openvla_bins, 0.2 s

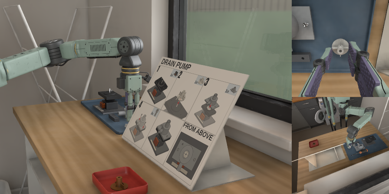R -55 63 1329, 0 98 22, 41 20 -89, 33. Base. Camera 403, 0 -98 -22

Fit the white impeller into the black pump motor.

128 133 129 128 128 128 70 128 128 128
